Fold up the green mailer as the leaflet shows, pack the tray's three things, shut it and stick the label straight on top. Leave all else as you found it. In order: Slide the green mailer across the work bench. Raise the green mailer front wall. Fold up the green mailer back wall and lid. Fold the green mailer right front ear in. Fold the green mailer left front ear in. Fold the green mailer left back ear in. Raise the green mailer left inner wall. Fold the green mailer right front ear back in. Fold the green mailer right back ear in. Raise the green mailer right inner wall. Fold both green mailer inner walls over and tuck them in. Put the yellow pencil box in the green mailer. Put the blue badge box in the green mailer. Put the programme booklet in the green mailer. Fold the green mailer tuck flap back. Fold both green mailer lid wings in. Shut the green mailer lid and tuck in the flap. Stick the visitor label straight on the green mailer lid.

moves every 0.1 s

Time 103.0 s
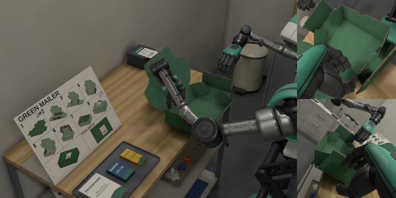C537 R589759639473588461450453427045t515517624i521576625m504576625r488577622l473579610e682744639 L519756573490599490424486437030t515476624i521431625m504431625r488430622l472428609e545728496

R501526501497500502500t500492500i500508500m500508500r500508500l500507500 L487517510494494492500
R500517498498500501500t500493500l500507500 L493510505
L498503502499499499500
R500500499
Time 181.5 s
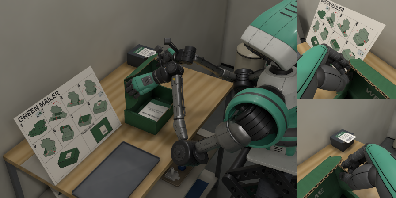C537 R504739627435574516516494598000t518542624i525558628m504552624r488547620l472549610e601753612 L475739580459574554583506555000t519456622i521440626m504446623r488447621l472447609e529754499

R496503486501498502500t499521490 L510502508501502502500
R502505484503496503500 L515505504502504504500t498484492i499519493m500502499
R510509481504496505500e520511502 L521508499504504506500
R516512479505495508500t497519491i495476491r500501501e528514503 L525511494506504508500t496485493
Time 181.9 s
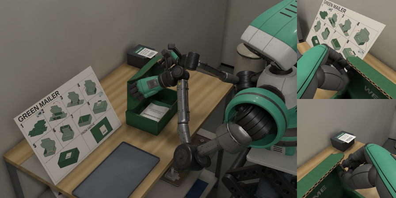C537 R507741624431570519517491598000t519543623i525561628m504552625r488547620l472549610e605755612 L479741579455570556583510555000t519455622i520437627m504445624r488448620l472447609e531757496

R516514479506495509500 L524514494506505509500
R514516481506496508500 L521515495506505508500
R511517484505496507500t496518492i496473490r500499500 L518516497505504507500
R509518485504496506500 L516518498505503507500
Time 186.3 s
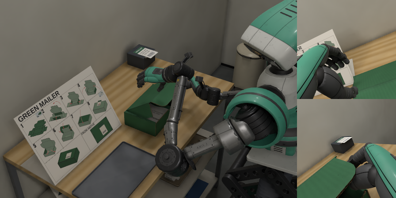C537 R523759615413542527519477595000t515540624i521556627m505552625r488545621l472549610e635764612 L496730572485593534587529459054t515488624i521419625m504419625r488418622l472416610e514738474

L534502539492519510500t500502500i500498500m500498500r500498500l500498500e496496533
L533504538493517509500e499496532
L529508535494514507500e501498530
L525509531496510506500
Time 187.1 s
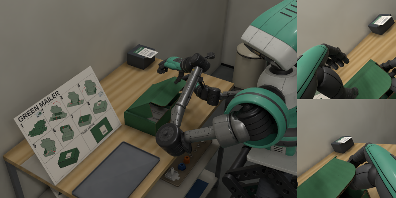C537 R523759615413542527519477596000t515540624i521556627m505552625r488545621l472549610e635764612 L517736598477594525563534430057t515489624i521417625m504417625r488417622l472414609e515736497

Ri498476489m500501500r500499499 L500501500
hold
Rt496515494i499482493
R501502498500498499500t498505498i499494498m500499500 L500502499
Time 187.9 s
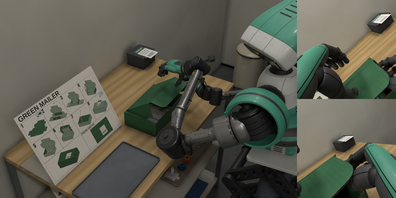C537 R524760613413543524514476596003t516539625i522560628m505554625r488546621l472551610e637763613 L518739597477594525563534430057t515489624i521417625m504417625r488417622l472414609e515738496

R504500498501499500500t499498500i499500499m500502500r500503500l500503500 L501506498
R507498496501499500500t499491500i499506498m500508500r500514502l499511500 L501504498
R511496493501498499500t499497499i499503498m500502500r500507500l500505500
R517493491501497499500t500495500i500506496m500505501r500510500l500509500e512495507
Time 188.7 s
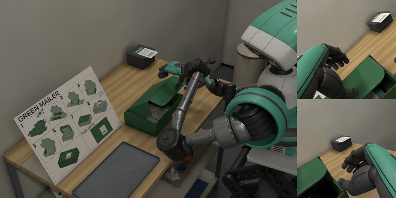C537 R537757612414548519507474596021t515529624i521565625m504564625r488564621l471566610e649757620 L518740596477594525563534430057t515489624i521417625m504417625r488417622l472414609e515739494

R518500539496497490500t500497500i500501500m500503500r500503500l501503500e528465528
R513500538497493487500t500493500i500507500m500507500r500507500l500507500
R508499532499489485500t500498500i500502500m500502500r500502500l500502500
R503498524502483483500t500493500i500507500m500507500r500507500l500507500
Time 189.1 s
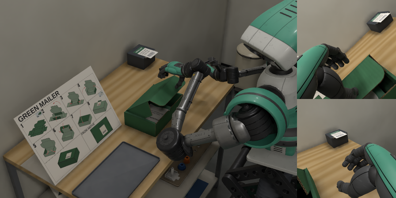C537 R543758627423563509493478597033t515523624i521570625m504570625r488570621l472572610e660741631 L518740596477594525563534430057t515489624i521417625m504417625r488417622l472414609e515739494

R499498517503479481500t500498500i500502500m500502500r500502500l500502500
R497498513504477480500t500493500i500507500m500507500r500507500l500507500
R496498512504476480500t500499500i500502500m500502500r500502500l500502499
R496498512504476480500t500494500i500506500m500506500r500506500l500506499
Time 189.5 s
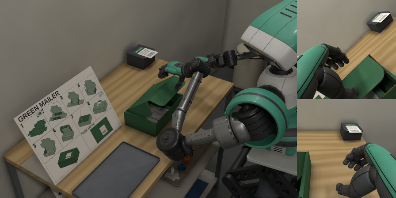C537 R542758633444583491456480587043t515518624i521576625m504576625r488576621l472578610e663724638 L518740596477594525563534430057t515489624i521417625m504417625r488417622l472414609e515739494

R496498512504476480500t500498500i500502500m500502500r500502500l500502500
R495499511504476480500t500495500i500505500m500505500r500505500l500505500
R493500510504475481500t501498500i500502500m500501500r500502500l500502500
R488501509505474485500t501495500i500505500m500504500r500505500l500504500
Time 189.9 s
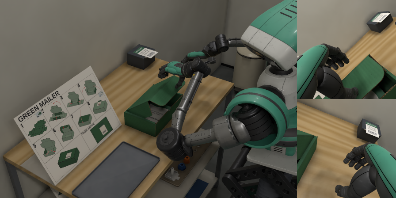C537 R541758638478596482421494561052t515514624i521580625m504580625r488580621l472582609e657722641 L518740596477594525563534430057t515489624i521417625m504417625r488417622l472414609e515739494

R483503509507473489500t500498500i500502500m500502500r500502500l500502500
R478505509508471494500t500495500i500504500m500505500r500505500l501502500
R473507509509470498500t500498500i500502500m500502500r500502500l500502500
R470508510509470501500t500495500i500504500m500505500r500505500l500505500
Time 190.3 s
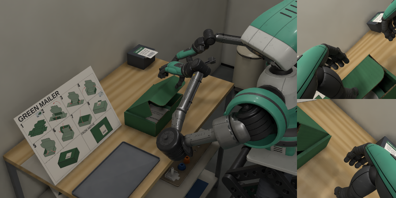C537 R531760642492599488403495523059t515510624i521584625m504584625r488585621l472586609e644727642 L518740596477594525563534430057t515489624i521417625m504417625r488417622l472414609e515739494

R469508510509470502500t500498500i500502500m500502500r500502500l500503500 Lt501501500
R469509508508470503500t500496500i500504500m500505500r500504500l500503499
R468510505507472503500t500498500m500502500r500502500l500501500
R466513497506477504500t500497500i500503500m500503500r500503500l500501500 Lt500501500
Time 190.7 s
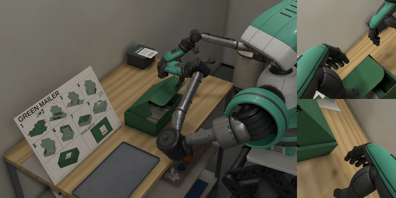C537 R517765645492600495402491481067t515506624i521588625m504588625r488588621l472590609e628731640 L518740596477594525563534430058t515490624i521417625m504417625r488417622l472414609e515739494

R465517489504481504500
R463520481502486504500l500501500
R465520476500490504500
R478513483500495503500
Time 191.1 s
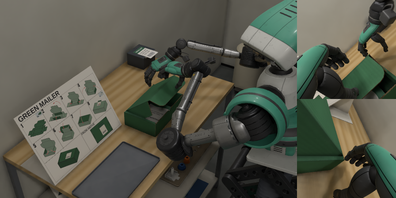C537 R502773636488599494408487462070t515505624i521589625m504589625r488590621l472590609e612735634 L518740596477594525563534430058t515490624i521417625m504417625r488417622l472414609e515739494

R492505494
hold
Lt500499500
R501500499e502497502
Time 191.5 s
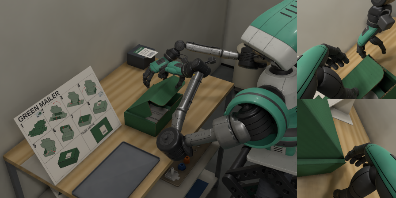C537 R502773636487599495408486462070t515505624i521589625m504589625r488590621l472590609e610736633 L518740596477594525563534430058t515490624i521417625m504417625r488417622l472414609e515739494

R501502491 L500502499
R502504484 L500504499
R503505482 L501507499
R502504486 L500510500t499501500
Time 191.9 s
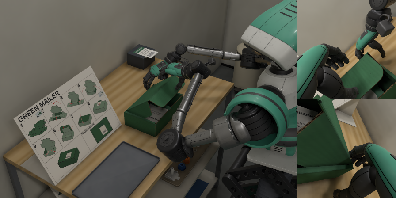C537 R502775631487599495408486462070t515505624i521589625m504589625r488590621l472590609e612736633 L518742596477594525563534430057t515489624i521417625m504417625r488417622l472414609e516740494

R501502492 L498514501
L495516502
Ri501500500 L493516504e500502495
L491515505
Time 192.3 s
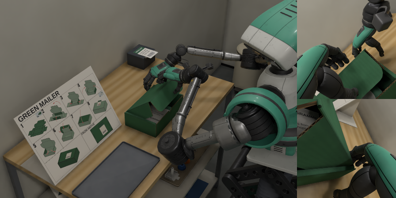C537 R502775629487599495408486463070t515505624i520590625m504589625r488590621l472590609e613737633 L516749597477594525563534430058t515490624i521417625m504417625r488417622l472414609e516741492

L491515506
R500500499i502500500 L492516505
L495517503t500499500
Ri502499500 L497518502t501498500
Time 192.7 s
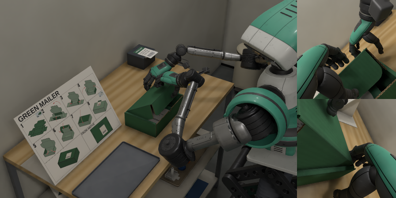C537 R502775629487599495408486463070t515504624i520590625m504589625r488590621l472590609e613737633 L514755599477594525563534430060t515492624i521417625m504417625r488417622l472414609e517743491

L499518500t501497500
L501518499500500500500t501496500
L502515499496500497500t500495500
L502511499493500494500t500497500i500497500m500497500r500497500l501498500
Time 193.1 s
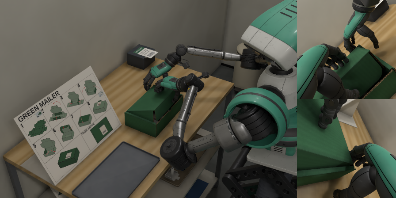C537 R502775629487599495408486463070t515504624i521589625m504589625r488590621l472590609e612737633 L514761599480595522564530429063t516494624i521416625m504416625r488417622l472414609e519745490

L506507496493500493500i500497500m500497500
L510506493494500495500t499497500i500496500m500496500r500496500
R500500499i502499501 L512507491494500495500i500497500l500498500e499499500
R500499502 L511509489494500495500t500502500
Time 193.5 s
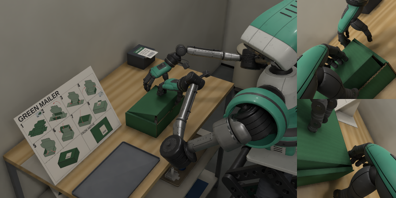C537 R502775629487599495408486462070t515504624i522589626m504589625r488590621l472590609e612737633 L518764596487598515566520427067t515491624i521410625m504409625r487413622l472411609e519745491

R500496510i499500500 L507511489494500495500
R499493517500501501500t500503500i499499500m500497500r500497500l500498500 L503513491494500495500i500502501m500504500
R499488523498506506500i499501500m500499500 L501511494495500496500m500505500
R499483526497511511500t500511500i499497500m500497500r500495500l500497500 L500508496t500501500i500502500
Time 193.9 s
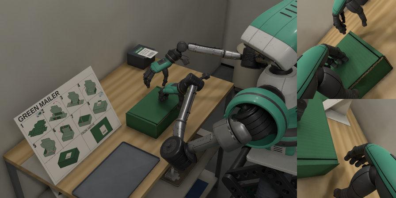C537 R502772637482598494407480468067t515507624i522589626m504588625r488587621l473586610e613736634 L520768592492599508567512426068t515493624i521411626m504410625r487412622l473412610e519745490

R501479528496514515500t500504500m500496500r500496500l500499499 L501505498m499505500
R501479525496515516500t500503500m500495500r500496500l499501499 Lm499505500
R501486516498510511500i500496500m500496500l499503498 Li500502500
R500495506499504504500t500501500i500500499m500499500l499502498 Li500501500m500506500
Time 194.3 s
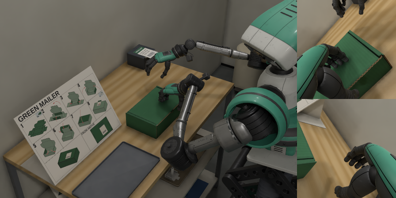C537 R502765645464593494408463484058t515511624i521585626m504583625r488583621l473582611e622738635 L520768592492599508567512426067t515493624i521412625m503411625r487412622l473412610e519745490

Rt501510499i500496499m500498499
Rt500499500i500499500m500499500l500505498
Rt500498500i500498500l500502499 Lm500505501
hold
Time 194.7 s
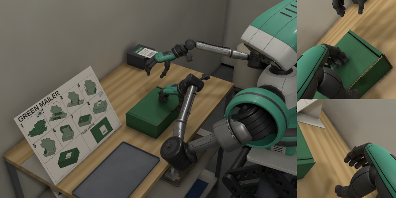C537 R501765645463593494408463485055t515513624i521582625m504582625r488583621l473586609e622738635 L520769592492599508567512426066t515493624i521413625m504413625r487412622l473412610e519745490

R500500499l500498500
R499500498
Lm500503500
hold
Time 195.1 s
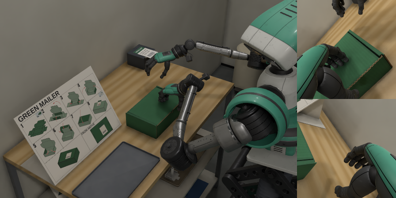C537 R501765645463593494408463485055t515512624i521582625m504582625r488583621l473585609e622738635 L520769592492599508567511426065t515494624i521413625m504414626r487412622l473412610e519745490

hold
R507497517502508506500t500502500i500499500m500499500r500498500l500498500 L500487497499502499500t500498500i500501500m500502499r500505500l500503500
R514495533503516512500t500508499i500496500m500498499r500495500l500495500 L497475494499504499500t500492500i500504500r500507500l500506500
R519494540503520515500t500504500m500496500 L486476489497511499500t501484499i500509500m500503499
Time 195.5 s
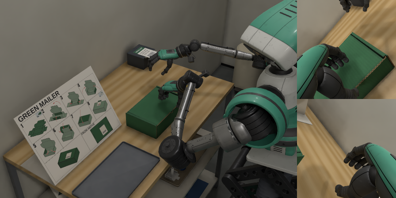C537 R504763654453588502412453498049t515516624i521580625m504581625r488580622l473581609e628739636 L519762590493599508563510423059t515489624i521415625m504416625r488418622l473417611e518744489

R518494539503520515500t500507500i500496500m500497500r500495500l500495500 L475486483495519499500t501483499i500510500m500504500r500505500l499503499
R516495539504520514500t500500501i500499500r500498500l500498500 L465493478495525498500t500499500i500503500m500504500l499497499
R514495538504520514500t500503500i500495500m500495500r500495500l500495500 L461495476495527498500t499501501i500505500m500504501r500505500l500502499
R514494538504520515500t500502500m500495500 L461495476495527498500i500503500m500504501r500504500l500503500
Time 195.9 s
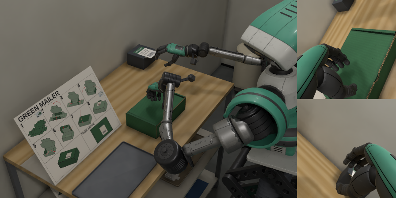C537 R510760669440578519424437517044t515518625i521577625m504577625r488576622l473578609e638745633 L506760582496600503537504407046t516482624i521422625m504420625r488422622l472417609e513737477

R515494538503520515500t500504500m500495500r500495500l500495500 L462494477495526498500t499497500i500505500m500505500r500505500l500504500
R515496538503520514500t500504500i500496500m500495500 L462494478495527498500i500504500m500505500r500504500l500505500
R513498534503518512500t500505499i500498500m500499500r500498500 L462495477494527498500t500496500i500505500m500506500r500505500
R508501521502512507500t500501500i500499500m500498500 L462495477494527499500t500496500m500505500r500504500l500504500
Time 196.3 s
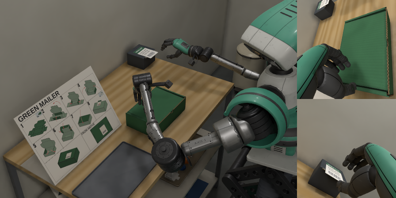C537 R516758687434562541447422533033t515524624i521571625m504572625r488571622l473573609e634759620 L488757571498600496494496400035t515478624i521429625m504427626r488428622l472424609e510730472

Rt500504499i500499500 L465494479495525499500t500499500i500501500m500501500l500504500
R500500501t501511498i500494499m500496499 L479496487497517499500t501490498i500505499m500503499
Rt500501500i500499500m500499500 Lt500498500i500501500m500501500
Rt499496501 L500500499t501491498i500505499m500503499
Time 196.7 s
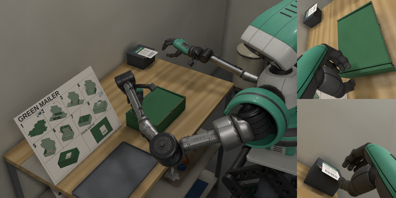C537 R517758688434562543448421534025t516529623i521569625m504569625r488571621l473573609e632761617 L481756567498600494474493404027t515472624i521432625m504430625r488430622l472428609e508727475

Lt500504501i500498501m500501501
Rm500501500
Rt500499500 Lt499505501
L500500500i500499500
L499500500m500500499
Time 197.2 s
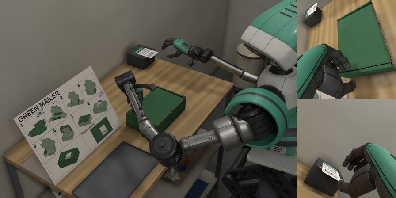C537 R516758688434562543448421534032t515524624i521570625m504570625r488571621l473573609e632761616 L481756566498600493474493404030t515475624i521431626m504431626r488430622l472428609e508727475

hold
hold
hold
R490510507
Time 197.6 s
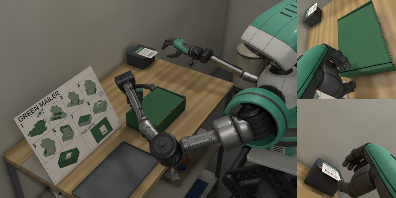C537 R516758688434562543448421534032t515524624i521570625m504570625r488571621l473573609e632761617 L480756566498600493474493404030t515475624i521431625m504431625r488430622l472428609e508727475

R481520514
R477523516
R478520515t500501500i500499500m500499500r500499500l500499500
R479514514t500504499
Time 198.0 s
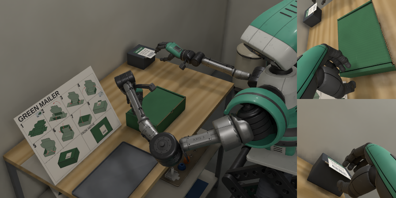C537 R506767695434562543448421534031t515524624i521570625m504570625r488571621l473573609e623756620 L480756566498600493474493404030t515475624i521431625m504431625r488430622l472428609e508727475

R481508513t500502500m500498500r500498500l500498500
R483504512t500502500m500499500r500498500l500498500
R485502510t501505499i500498500m500499500
R491501506t500499500i500501500
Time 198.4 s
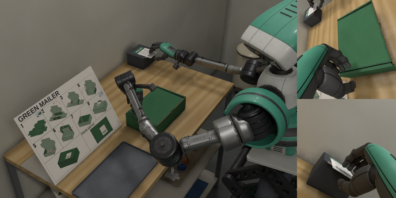C537 R499769699434562543448421534026t515528624i521569625m504569625r488569621l472571609e613749624 L480756566498600493474493404030t515475624i521431625m504431625r488430622l472428609e508727475

R497500502t500504500i500498500m500499500
Rt500497501i500499500
Rt500502500r500496500l500495500
R500499500m500498500r500498500l500498500
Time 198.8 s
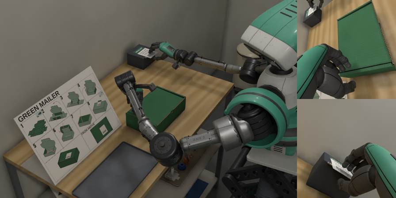C537 R499769699434562543448421534025t515528624i521568625m504568625r488568621l472570609e612748625 L480756566498600493474493404030t515475624i521431625m504431625r488430622l472428609e508727475

Rt500504500i500496500m500496500r500495500l500495500
Rm500496500r500495500l500495500
Rt500503500m500495500
Rt500503500i500496500m500495500r500495500l500495500
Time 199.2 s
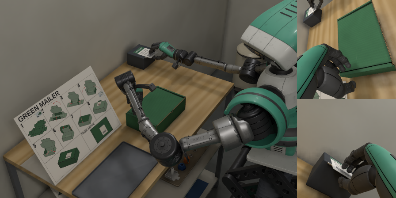C537 R499769700434562543448421534017t515531624i521564625m504563625r488562622l472563609e612748625 L480756566498600493474493404030t515475624i521431625m504431625r488430622l472428609e508727475

Rt500503500m500495500r500495500l500495500
Rt500503500i500496500m500495500r500495500l500495500
Rt500503500i500496500m500495500r500495500l500495500
Rt500504500i500496500m500495500r500495500l500495500
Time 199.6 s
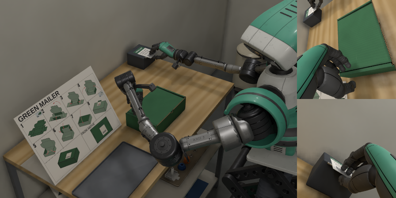C537 R499769700434562543448421534009t515535624i521560625m504557625r488556622l472557609e612748625 L480756566498600493474493404030t515475624i521431625m504431625r488430622l472428609e508727475

Ri500496500m500495500r500495500l500495500
Rt500504500i500496500m500500499
Ri500496500m500501499
Rt500501500i500495500
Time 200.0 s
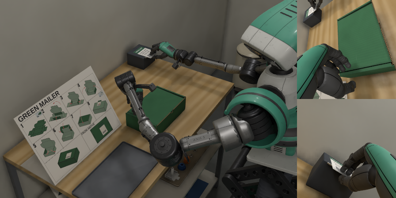C537 R499769699434562543448421534005t515536625i521555625m504556625r488552622l472553609e612748625 L481756566498600493474493404030t515475624i521431625m504431625r488430622l472428609e508727475

Rt500504499i500499500m500499500
Rt500508498i500498499m500497500
Rt501513496i500496498m500496499r500498499
Rt501514496i500495498
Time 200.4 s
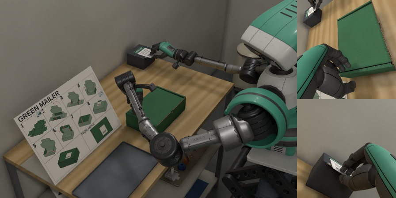C537 R499769699434562543448421534003t515538625i521555625m504556625r487552622l472553609e612748625 L481756566498600493474493404030t515475624i521431625m504431625r488430622l472428609e508727475

Rt501513496i500494498m500496499l500499500 L500500500
Rm500495498r501497499
Rt501510497
hold
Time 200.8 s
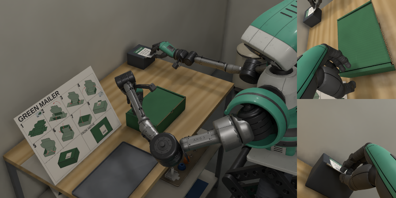C537 R499768699434561543448421533001t515539624i521554625m503556625r488552622l472552609e612748625 L481756566498600493474493404030t515475624i521431625m504431625r488430622l472428609e508727475

Rm501495498
R500501500
R502494499
R504485498
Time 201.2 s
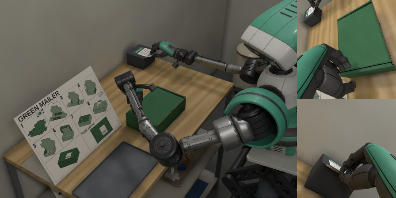C537 R499767699434562543448421534000t516541624i521554625m504554625r488552622l472552609e613748625 L480756566498600493474493404030t515475624i521431625m504431625r488430622l472428609e508727475

R507476495i499493497r500496498
R510469492
R511467490m500498499
R510467487r500501500
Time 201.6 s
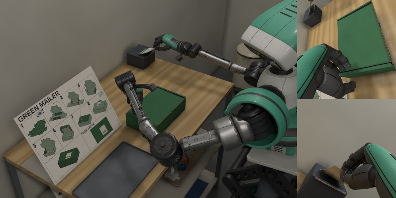C537 R503754696434562543448421534000t516542624i521553625m504553625r488549620l472552609e618752624 L481756566498600493474493404030t515475624i521431625m504431625r488430622l472428609e508727475

R508472479
R506478468
R505486456
R503491447501500500500
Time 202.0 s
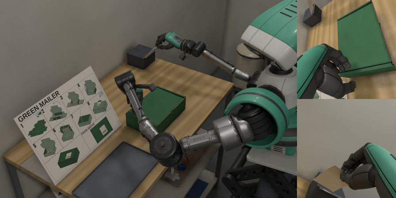C537 R506747684434562543448422534000t516542624i521553625m504553625r488550621l472552609e621759616 L480756566498600493474493404030t515475624i521431625m504431625r488430622l472428609e508727475

R502496441
R501497439e502522459
R501497439500501499500e508516470
R501497438e512511480
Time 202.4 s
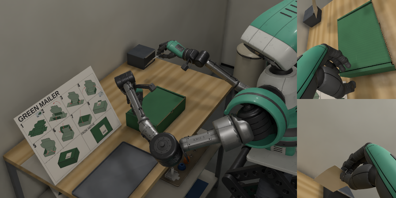C537 R508745656436562545448422534000t516542624i521553625m504553625r488550621l472552609e623769600 L480756566498600493474493404030t515475624i521431625m504431625r488430622l472428609e508727475

R501498437e513508485
R500498437e512506489
R500498437501500500500e510504492
R501498437e506503494
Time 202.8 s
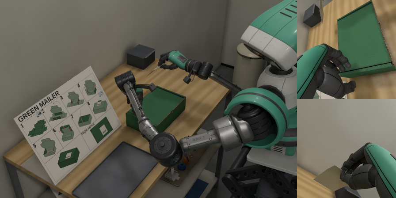C537 R508744633436562545448421534000t516542624i521553625m504553625r488550621l472552609e628771595 L481756566498600493474493404030t515475624i521431625m504431625r488430622l472428609e508727475

R501498437e502502495
R501498438e498501496
R500498441e493498501
R498500446500500499500e487496505
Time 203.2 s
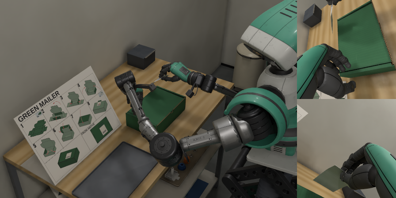C537 R509743607436562545448421534000t516542624i521553625m504553625r488550621l472552609e628772593 L480756566498600493474493404030t515475624i521431625m504431625r488430622l472428609e508727475

R493505456e484496504
R489509467e483496504
R492507482e489497504
R497503494
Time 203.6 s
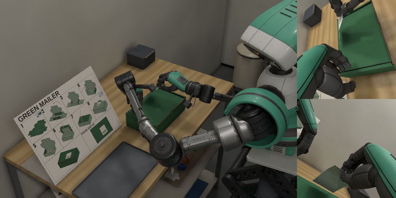C537 R506745593436562546448422534000t516542624i521553625m504553625r488550621l472552609e622770595 L480756566498600493474493404030t515475624i521431625m504431625r488430622l472428609e508727475

Rt501506498m500497498r500501500
hold
R500501500501500500500
R501506499502502499500
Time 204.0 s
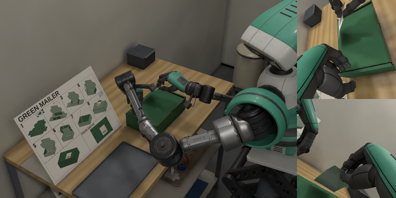C537 R506746593436562546448421534000t516542624i521553625m504553624r488551621l472552609e621770595 L481756566498600493474493404030t515475624i521431625m504431625r488430622l472428609e508727475

R504512497502503498500 L501500501
R507514494502502499500 L503501504
R509514493 L508502509500502500500
R511515493501501500500 L516504521500504501500
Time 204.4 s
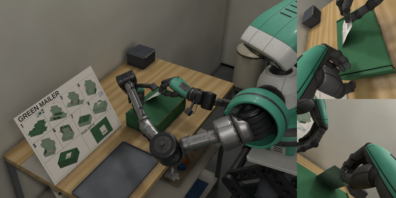C537 R508751591438562549448421533000t516542624i521553625m504553624r488551621l472552609e624771593 L482757568498600493473493404030t515475624i521431625m504431625r488430622l472428609e508727477

R511516493 L524506532500506502500
R510518493 L528508538501507502500
R509518494 L528508539501507501500e503502530
R508519495 L527509537501507501500e504500529
